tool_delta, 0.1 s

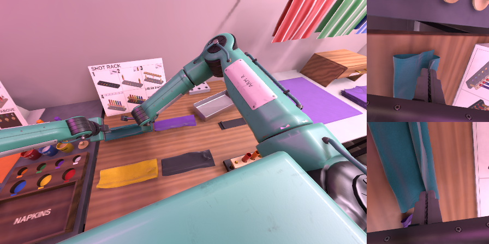R -211 563 453, -18 86 48, -19 -51 84, 2. L -420 560 398, -6 84 53, -20 -53 82, 2. Base. Camera 1418, 0 77 64, 100 0 0

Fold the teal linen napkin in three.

R500501500501500500540 L500501501501500500540 B500500500
